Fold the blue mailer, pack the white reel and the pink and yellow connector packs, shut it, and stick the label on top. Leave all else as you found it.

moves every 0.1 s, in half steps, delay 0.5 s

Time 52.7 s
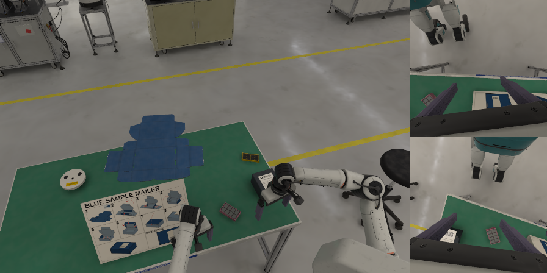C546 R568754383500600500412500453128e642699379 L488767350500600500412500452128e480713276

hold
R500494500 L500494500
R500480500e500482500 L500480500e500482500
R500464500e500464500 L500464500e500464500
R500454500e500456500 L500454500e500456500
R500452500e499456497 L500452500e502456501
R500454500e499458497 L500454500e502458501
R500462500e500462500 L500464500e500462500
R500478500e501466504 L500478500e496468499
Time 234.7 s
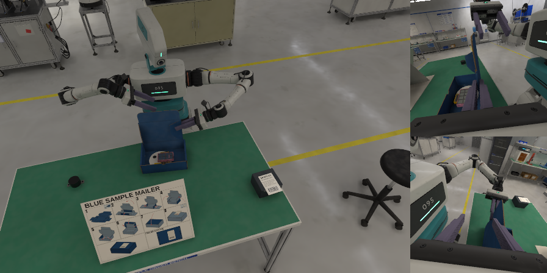C546 R429724522580558518526494404082e309716528 L454753506407534485484500599007e555720580

hold
hold
hold
R502500488
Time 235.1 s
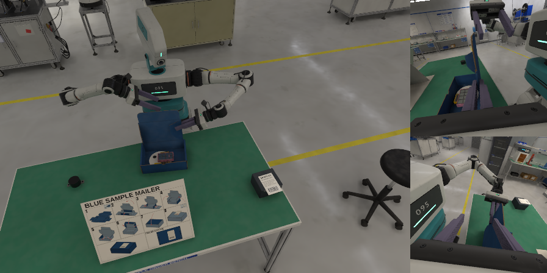C546 R433724523580557517526493404085e311715526 L454753506407534485484500599007e555720580

R505500472
R506502460
R508506454e517498487
R509516452
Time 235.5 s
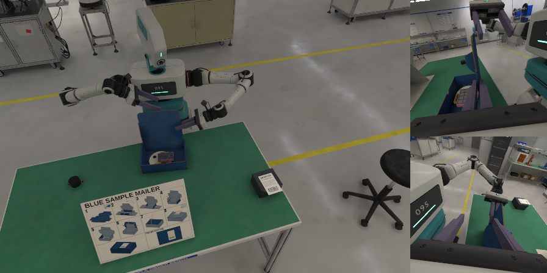C546 R433724522580557517526493404085e311715526 L454753506407534485484500599007e555720580

R508528454
R506542460
R505552466
R504556474
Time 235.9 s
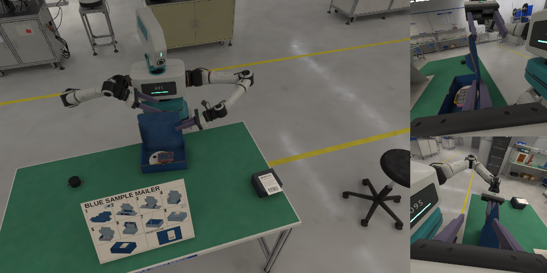C546 R434724516580557518526493404084e313716524 L454753506407534485484500599007e555720580

R503554478
R502548488
R500540500
R499524504
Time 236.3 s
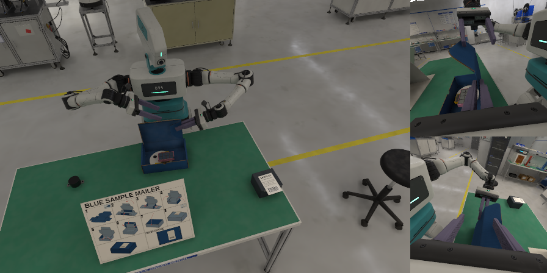C546 R435729507581556517526492404085e315718521 L454753506407534484483499599008e555720580

R499510504499498502500 L500500500500502500521
R497500501494494500500 L506500496
R496492501487490500500 L513500492498502499540
R493484502480484498500 L516500490498502499536
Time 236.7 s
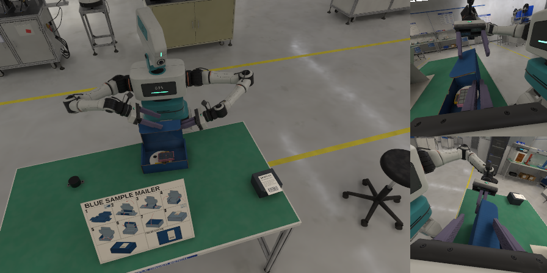C546 R436739503581556517526492404085e316723520 L454753506407534485483500599008e555720580

R491478508474480496500 L521498494500502500518
R488478517474480496500 L549492503
R485482527474482496500e486494512 L576490518501500498472
R486490529477484495500e482494515 L562510543502496494500
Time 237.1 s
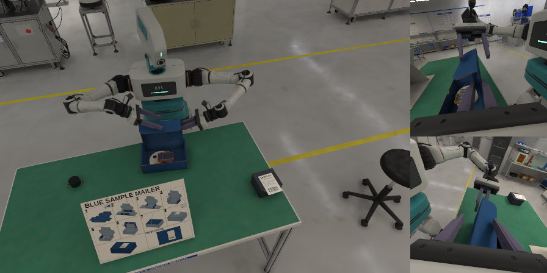C546 R436740503581557517528488405085e315724520 L455753506407534485484500599030e555720580

R490498526482486496500e484504512 L527538561504492489460
R493500515e494502504 L492558558505488485460
R498500506498498499500 L468570542505488483471
L445572514504488482500
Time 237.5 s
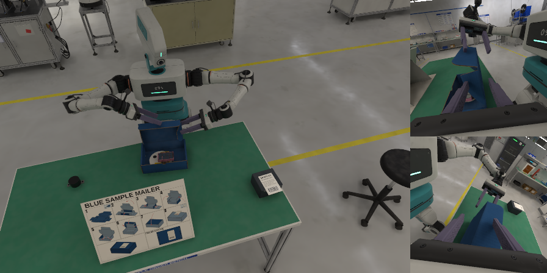C546 R433735505580557517540470414085e315723520 L463752506407534486485500599059e556721582

L434570489504488482495
L431566478505488483500
L436560475504490487500
L445546476501494492500e479476420
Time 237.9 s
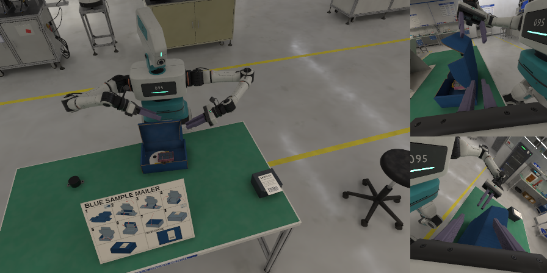C546 R431734510580558517546460421085e312723523 L467760517412543480478499597008e559727598

L455534475501496496500e478484430
L462524473
L466520474
L473518481
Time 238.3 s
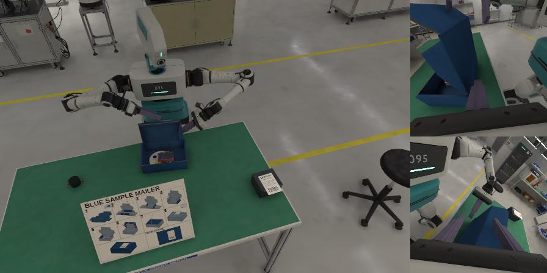C546 R432734510580557517546459421085e312723523 L453775515420554474469499595000e557724589

L480514485
L490508491
L497502495
hold
